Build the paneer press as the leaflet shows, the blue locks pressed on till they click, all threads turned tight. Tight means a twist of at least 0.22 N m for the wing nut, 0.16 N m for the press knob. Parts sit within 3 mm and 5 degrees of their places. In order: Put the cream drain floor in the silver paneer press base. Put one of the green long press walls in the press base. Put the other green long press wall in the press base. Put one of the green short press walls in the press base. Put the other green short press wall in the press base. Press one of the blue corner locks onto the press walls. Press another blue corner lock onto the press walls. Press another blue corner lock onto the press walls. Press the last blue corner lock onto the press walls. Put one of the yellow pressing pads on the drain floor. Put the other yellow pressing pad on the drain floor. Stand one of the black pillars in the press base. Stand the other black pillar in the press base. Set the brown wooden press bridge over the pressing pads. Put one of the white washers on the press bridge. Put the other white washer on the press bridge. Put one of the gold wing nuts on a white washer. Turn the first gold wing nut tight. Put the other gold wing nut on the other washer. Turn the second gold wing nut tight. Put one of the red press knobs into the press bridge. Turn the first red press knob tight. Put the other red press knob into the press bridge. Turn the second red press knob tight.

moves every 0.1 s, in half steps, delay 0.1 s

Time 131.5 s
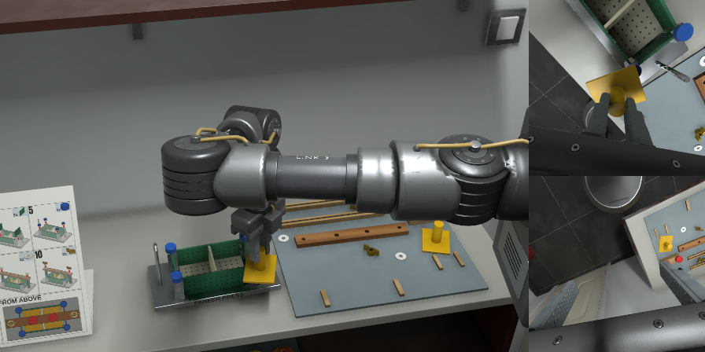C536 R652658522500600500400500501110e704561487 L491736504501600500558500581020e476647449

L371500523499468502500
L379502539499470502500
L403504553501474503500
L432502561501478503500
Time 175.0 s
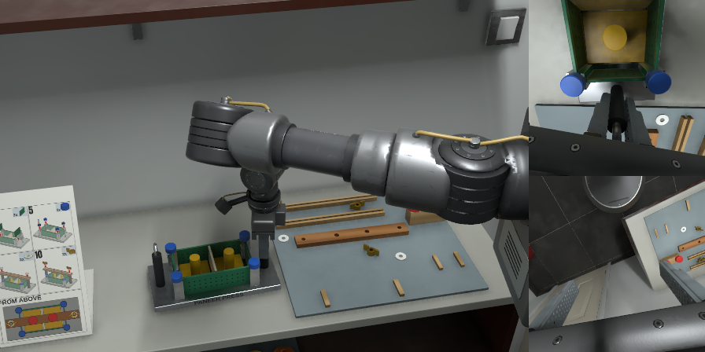C536 R652658522500600500400500501110e704561487 L499754526500600500501500600019e483648480

hold
L498502499500500500512
hold
hold
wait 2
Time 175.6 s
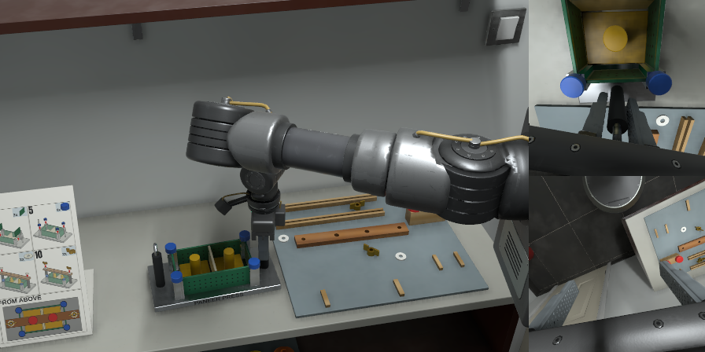C536 R652658522500600500400500501110e704561487 L499755526500600500501500600031e483649480

hold
L502482501
L502454501
L502432501
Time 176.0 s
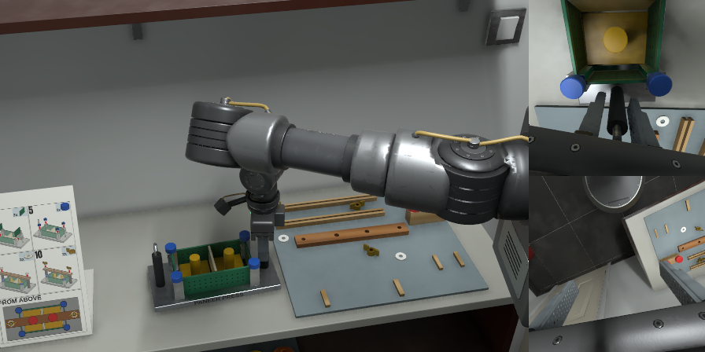C536 R652658522500600500400500501110e704561487 L499754526500600500501500600031e483648479

L501426498
L509440499
L524464498498498499500
L551486501498496499500
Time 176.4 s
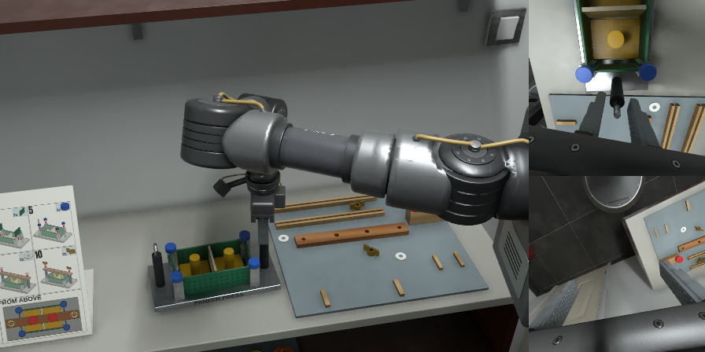C536 R652658521500600500400500501110e704561487 L499741526500600501501499600031e481645475

L579500504500492500500
L602510512500490500500
L615520523500490500500e537502583
L619530537500490500517e551506602
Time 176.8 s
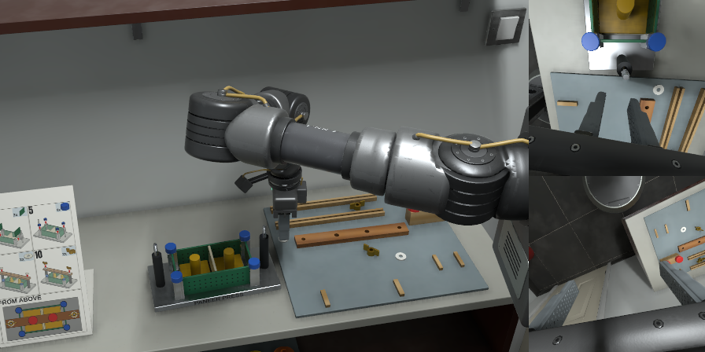C536 R652658522500600500400500501110e704561487 L512740527500600500497500600031e483644481

L616540551500488500500e565512611
L609544563500488500500
L598546576500488500500
L585544578501490498500
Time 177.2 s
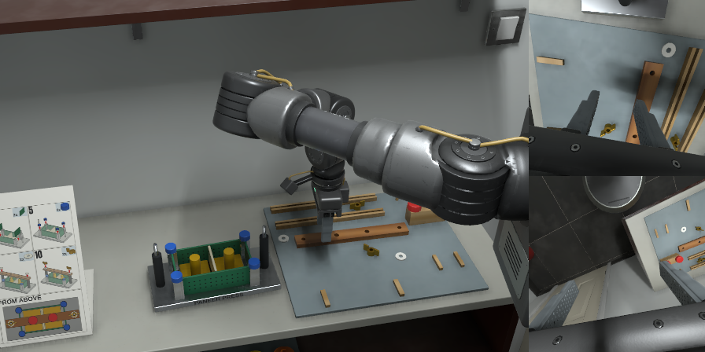C536 R652658522500600500400500501110e704561487 L534747536499600500489500599048e495647501

L568542572501492498500
L546536556501494498500
L529530540500496500500
L514520522
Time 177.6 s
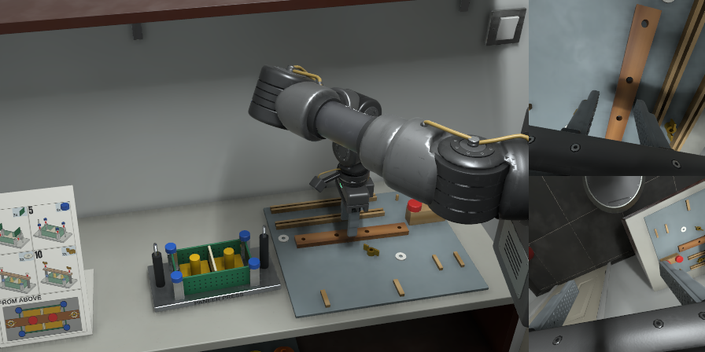C536 R652658522500600500400500501110e704561487 L548755549500600500484500599048e509653516

hold
hold
hold
L500514500
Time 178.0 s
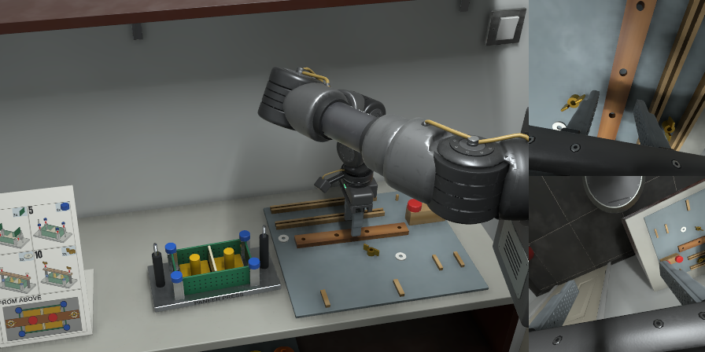C536 R652658522500600500400500501110e704561487 L549758552500600500483500599048e512655518

L499528502
L500534500
L499528502
L500522500
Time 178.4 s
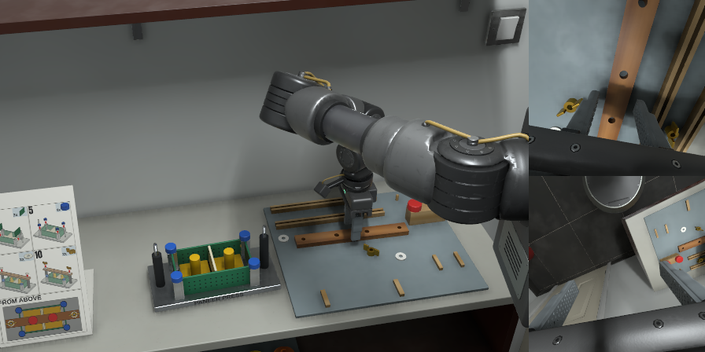C536 R652658522500600500400500501110e704561487 L549762552500600500483500599048e513657518

L500516500
hold
L501504498
hold
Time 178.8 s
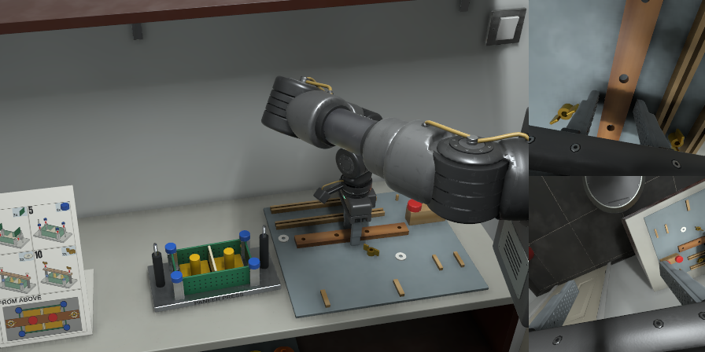C536 R652658522500600500400500501110e704561487 L549765552500600500483500599048e514660519

L500500500500500500460
L500500500500500500460
L500500500500500500460
L500500500500500500460
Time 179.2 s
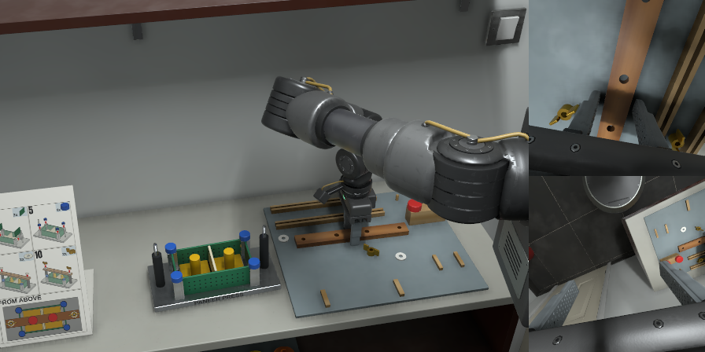C536 R652658522500600500400500501110e704561487 L549766552500600500483500599032e514660519

L500500500500500500468
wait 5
L500484500
L498468499
L482454502e482462492
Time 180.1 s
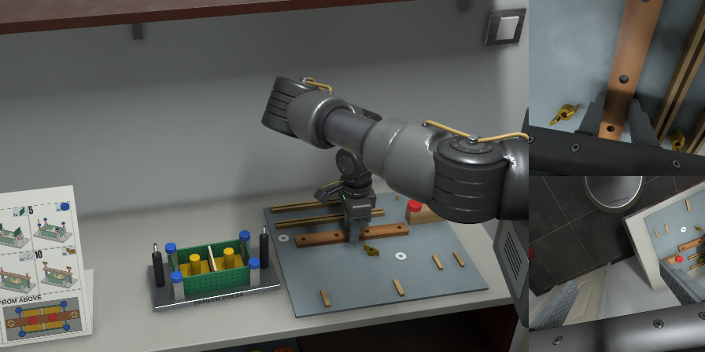C536 R652658522500600500400500501110e704561487 L549765552500600500483500599031e514659519

L463450504500498500500
L431444504
L404440503500496500500
L380438499
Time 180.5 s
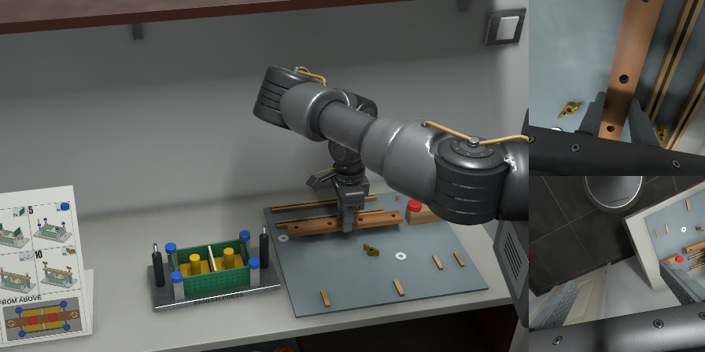C536 R653658522500600500400500501110e704561487 L543756553500600500482500598031e509652516

L372438492500496500500
L369442480e441462431
L371448470500496500500e443464427
L375452459
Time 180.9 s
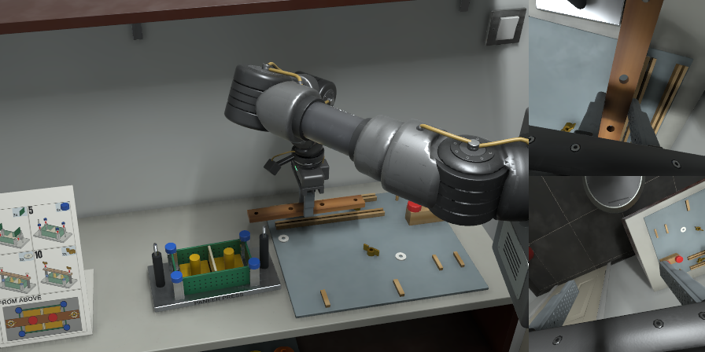C536 R652658522500600500400500501110e704561487 L519744552500600500480500598031e497645503

L377452447499496502500
L382452436
L386454427499496502500
L395470417
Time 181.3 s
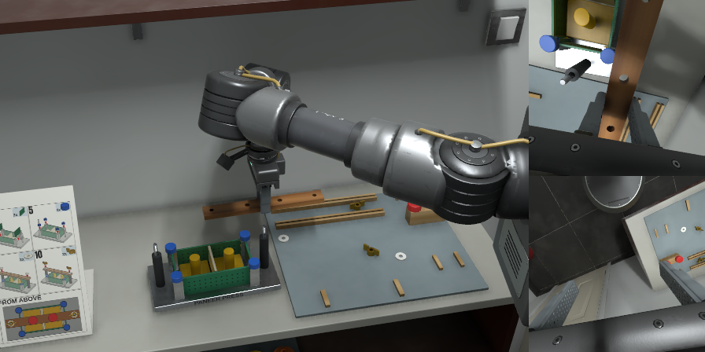C536 R652658522500600500400500501110e704561487 L496735542500600500478500598031e487641488

L405486412500496500500
L421498418
L439500432
L461504453499498502500
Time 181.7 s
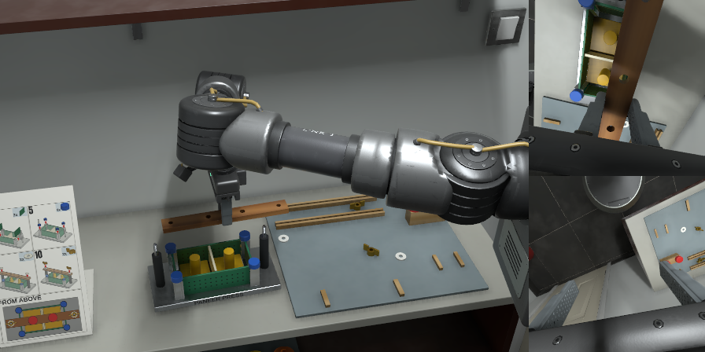C536 R652658521500600500400500501110e704561487 L477731527500600500476500597031e480642469

L477506469
L490504486
hold
L500500500
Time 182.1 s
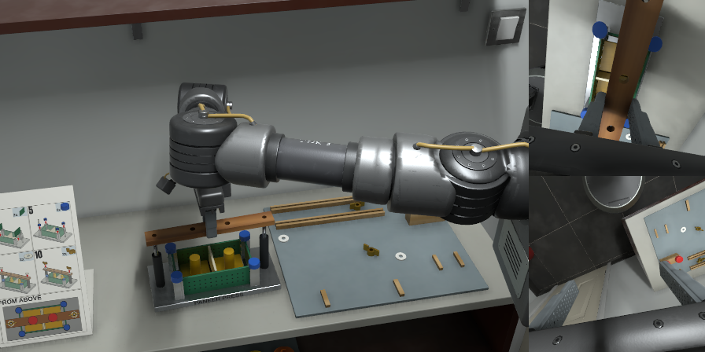C536 R652658522500600500400500501110e704561487 L472732519500600500475500597031e478644463

hold
hold
L500506500
L500514500
L500518500
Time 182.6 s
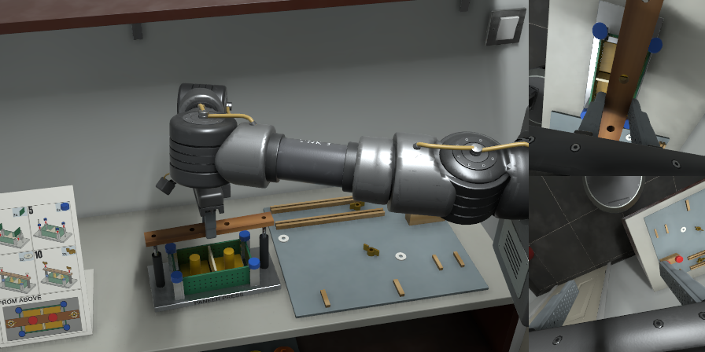C536 R652658522500600500400500501110e704561487 L471733519500600500475500597031e478644463

L500516500
hold
hold
hold
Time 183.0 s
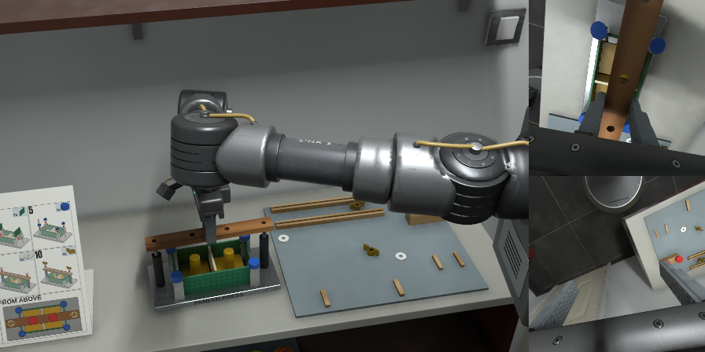C536 R652658522500600500400500501110e704561487 L471736519500600500475500597031e478644464

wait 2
L501510498
L501522498
L500524500
L502518501
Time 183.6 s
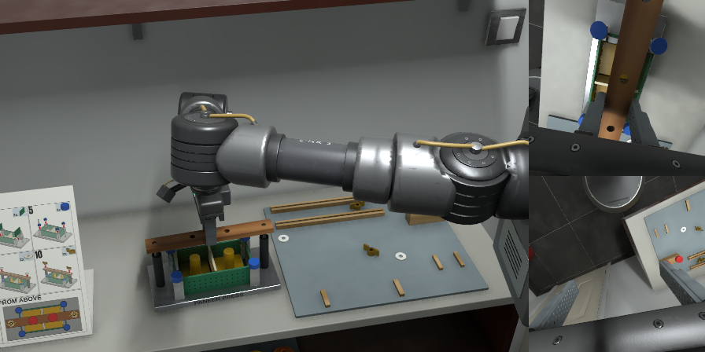C536 R652658522500600500400500501110e704561487 L471738519500600500475500597031e478645464

hold
hold
L500504500
hold
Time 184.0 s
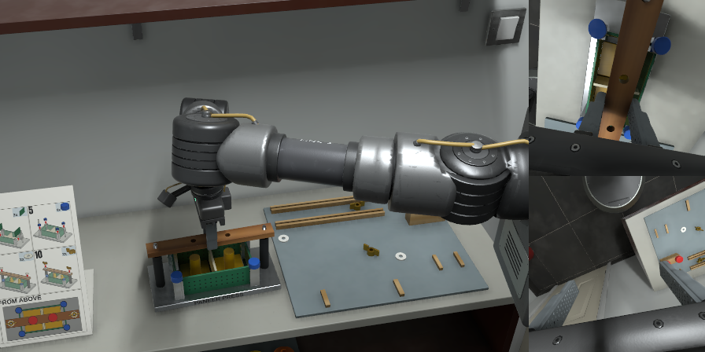C536 R652658521500600500400500501110e704561487 L472740519499600500475500597031e478645465

hold
L500504500
L500510500
L500514500
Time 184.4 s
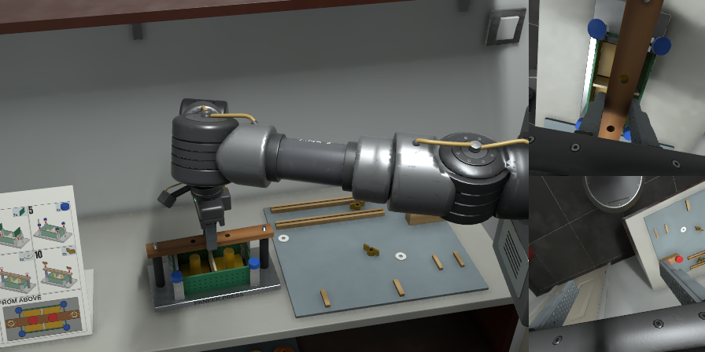C536 R652658521500600500400500501110e704561487 L471741519500600500475500597031e478645465

L500510500
L500506500
hold
hold
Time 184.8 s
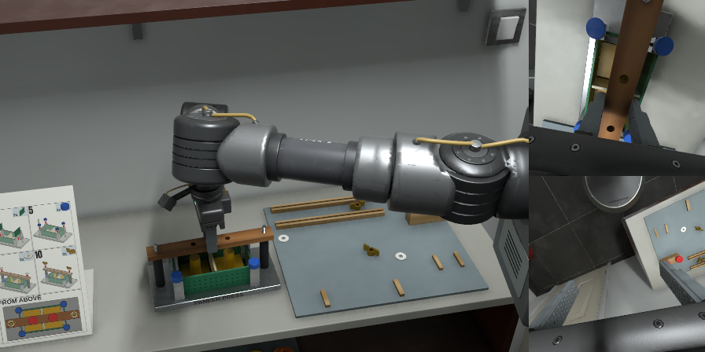C536 R652658522500600500400500501110e704561487 L471742519500600500475500597031e479646466

hold
L500504500500500500513
hold
hold
hold
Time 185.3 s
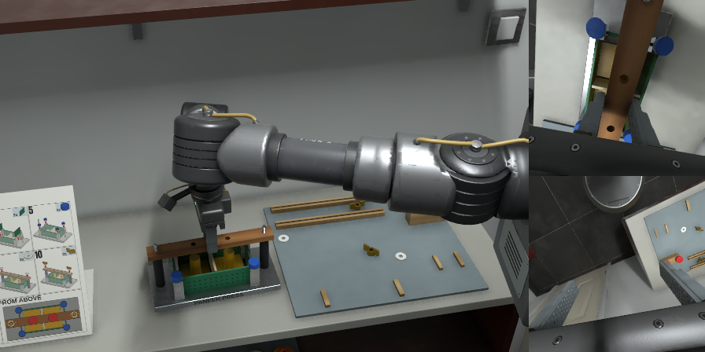C536 R652658521500600500400500501110e704561487 L471743519500600500475500597040e479646466

L500496500
L500478500
L502460501500502500500
L507460515500510500500
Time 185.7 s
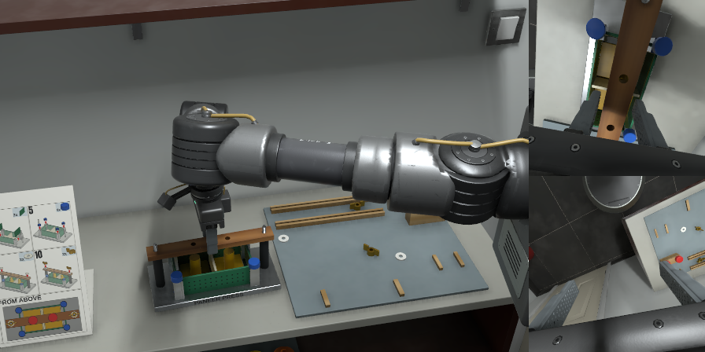C536 R652658522500600500400500501110e704561487 L471741520500600500475500597044e478646465

L517472536500520500500
L533486564500536500500
L550494587498550499493
Re500502500 L574500599500562500500e537482602
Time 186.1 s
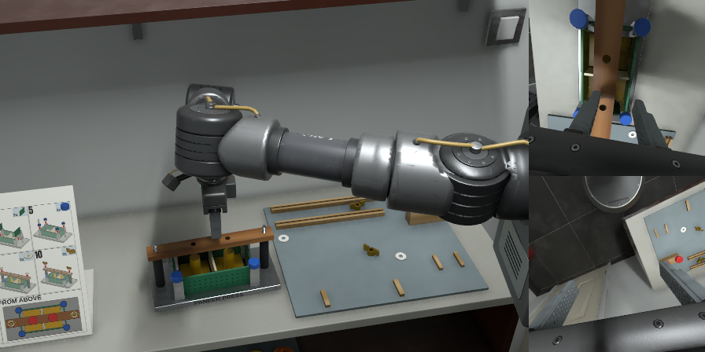C536 R652658521500600500400500501110e704561487 L475736527500600500491500600044e479644469

L591508597500568500500
L607528583500570500500
L612552568500568500500
L606574547500560500500
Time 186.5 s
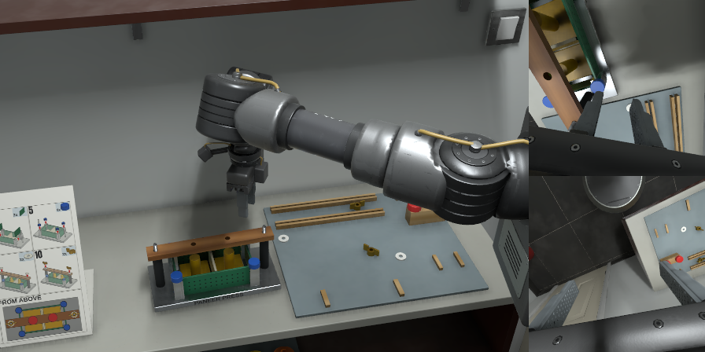C536 R652658522500600500400500501110e704561487 L493739545500600500535500594037e487642488

L589582531500550500500
L562582515500534500500
L540576507503522499500
L518562502
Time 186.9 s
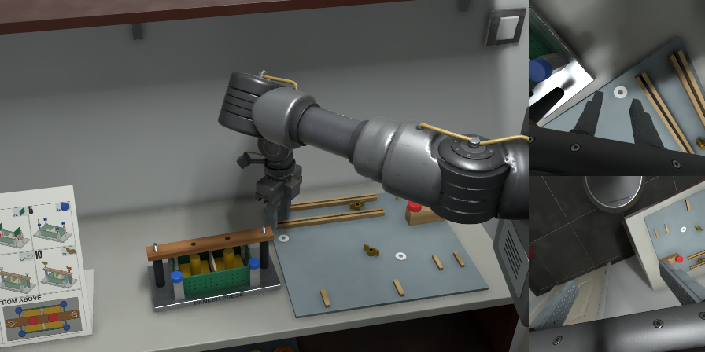C536 R652658522500600500400500501110e704561487 L508754551500600499561501579037e495648502

L506546500
L502526501500500500500
hold
hold
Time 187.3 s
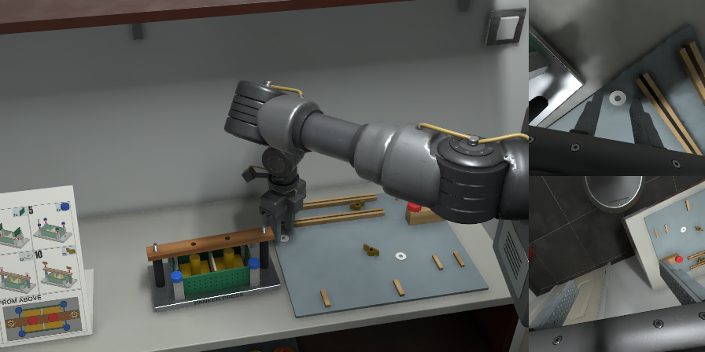C536 R652658521500600500400500501110e704561487 L510762551500600500563500577037e498654504

hold
hold
L501508498e503498503
L503518499
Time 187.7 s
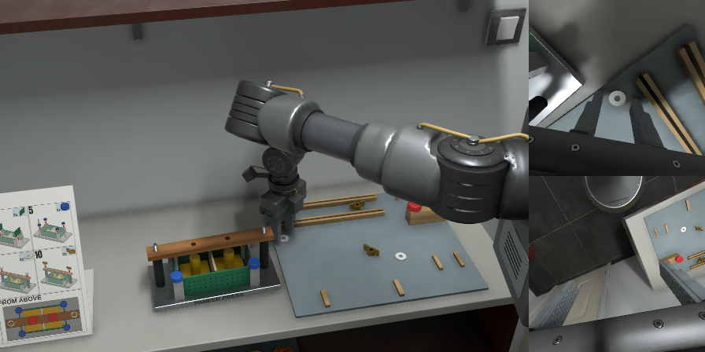C536 R652658522500600500400500501110e704561487 L510762551500600500563500577037e498654504

L504522499
L502516501
L500510500
hold
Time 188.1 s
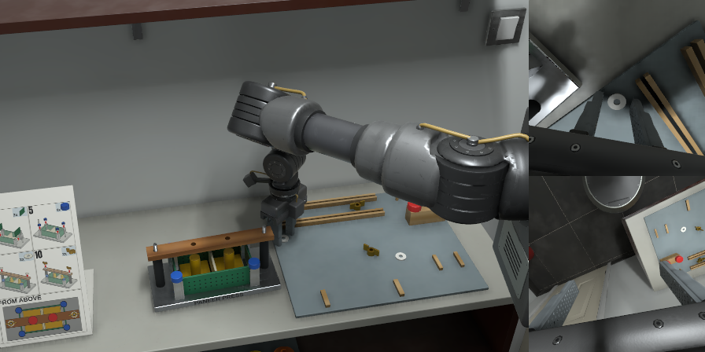C536 R652658522500600500400500501110e704561487 L510766551500600500563500577037e499655506

L500502500500500500463
hold
hold
hold
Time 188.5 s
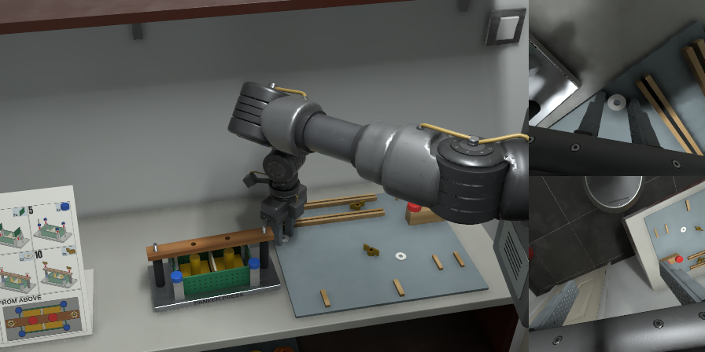C536 R652658521500600500400500501110e704561487 L510766551500600500563500577025e499656506

hold
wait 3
L500486500
L496470499
L481456500
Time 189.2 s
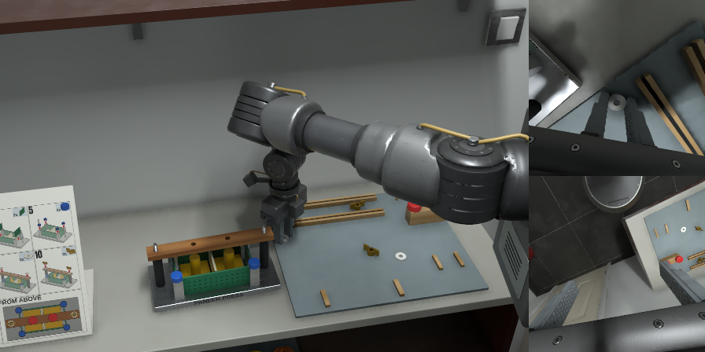C536 R652658522500600500400500501110e704561487 L510765551500600500563500577023e499655506

L460452499500502500500
L427452496
L400456491500504500500
L376456478500504500500
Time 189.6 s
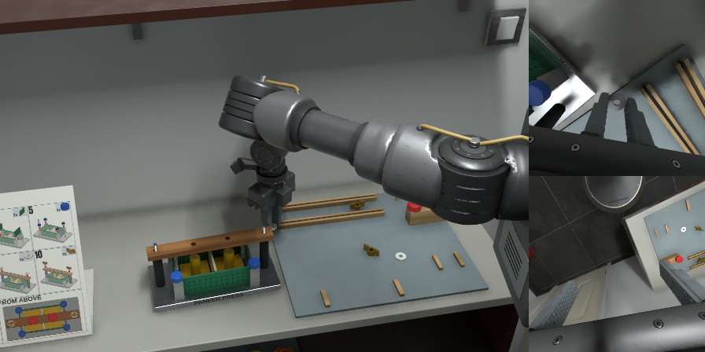C536 R653658522500600500400500501110e704561487 L501756550500600500564500577023e496650502

L369452469500506500500e469486449
L366444454500506500500e463492441
L372440441500506500500
L379436427499506502500
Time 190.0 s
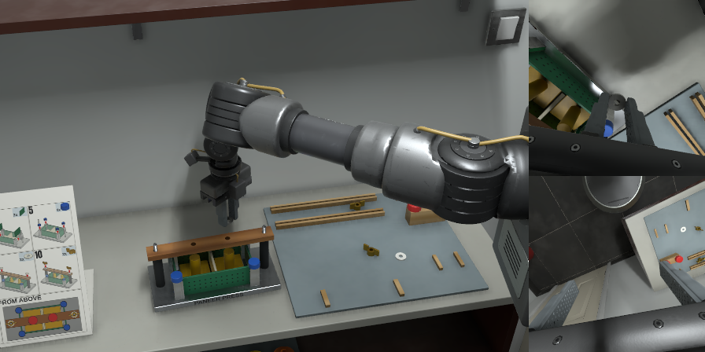C536 R652658522500600500400500501110e704561487 L476746544501600500567499574023e489647493

L387434417499506502500
L395442405499506502500
L406456400500506500500
L424474406
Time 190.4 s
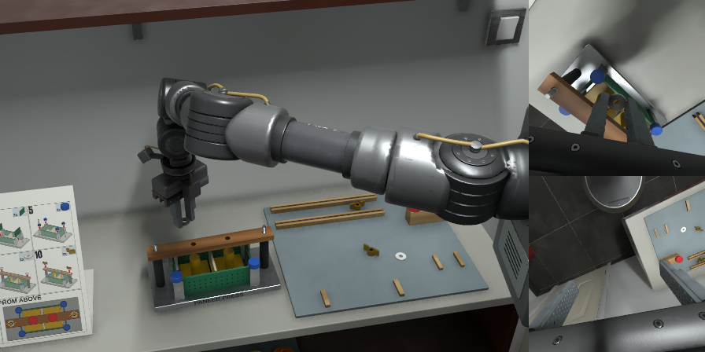C536 R652658522500600500400500501110e704561487 L455735528500600500570500572023e483644479

L445490422500504500500
L464500445
L479502463
L491500484
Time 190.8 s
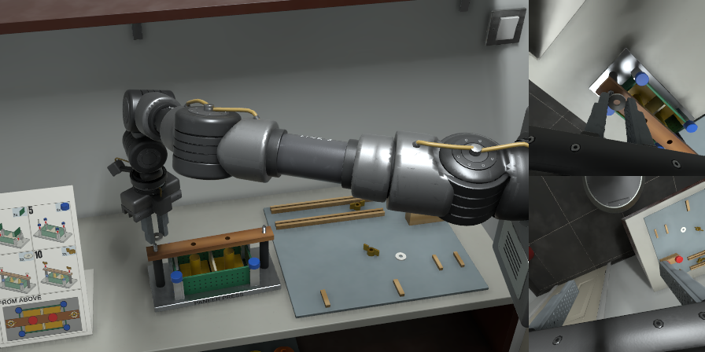C536 R652658521500600500400500501110e704561487 L445733514500600501571499570023e479644467

hold
hold
hold
L502508501
L502514501
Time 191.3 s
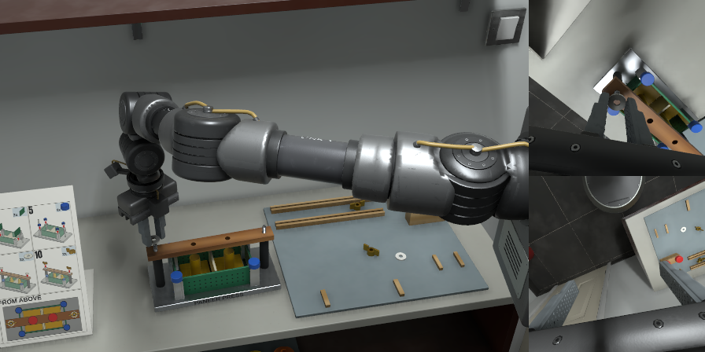C536 R652658522500600500400500501110e704561487 L444733512500600500571500570023e479644466

L502518501
L500516500
hold
hold
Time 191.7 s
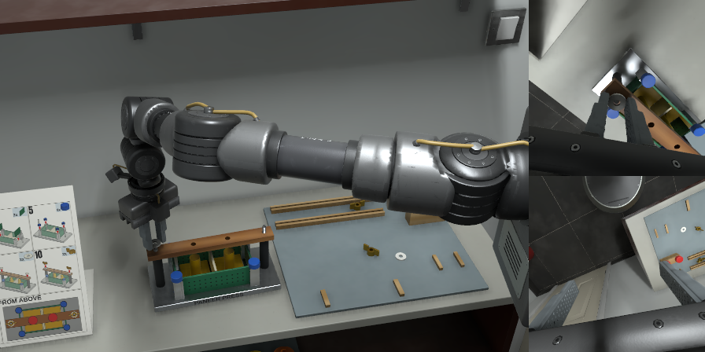C536 R652658522500600500400500501110e704561487 L444736513500600500571500570023e479645467

hold
hold
hold
L502510501
L502518501500502500500
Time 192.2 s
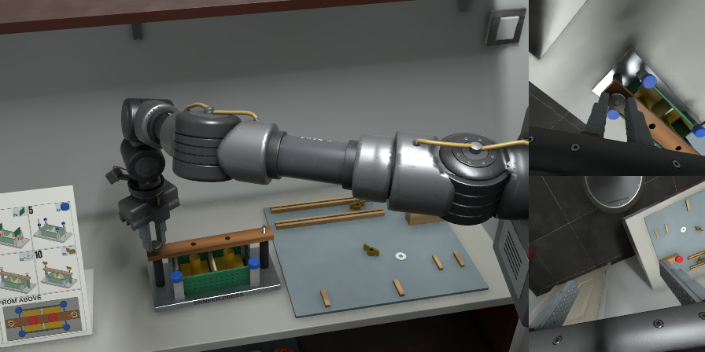C536 R652658522500600500400500501110e704561487 L444736512500600500571500570023e479645467

L500522500
L500516500
L500510500
hold
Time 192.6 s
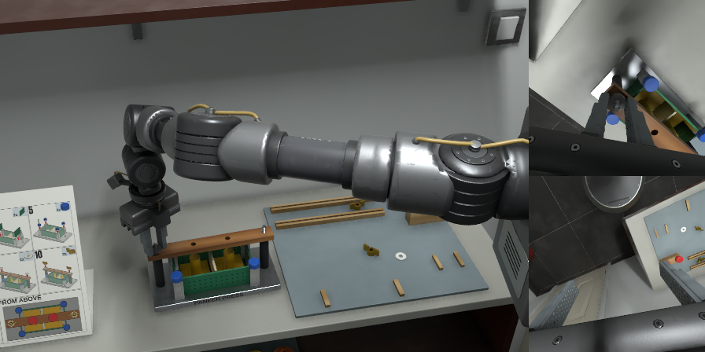C536 R652658522500600500400500501110e704561487 L444740513500600500572500569023e479646468

hold
hold
L498502499500500500510
hold
hold
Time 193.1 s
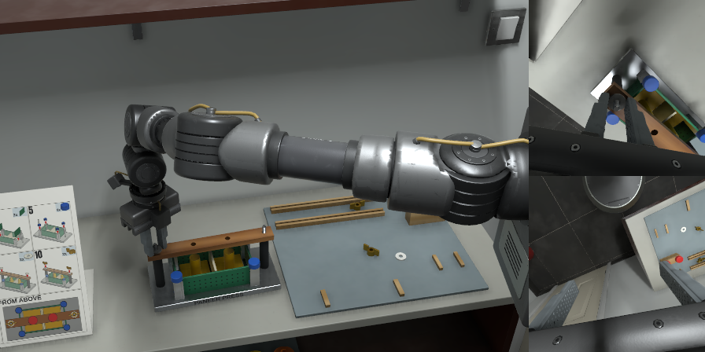C536 R652658521500600500400500501110e704561487 L444740513500600500572500569023e479646468

hold
L500500500
L500490500
L501478496
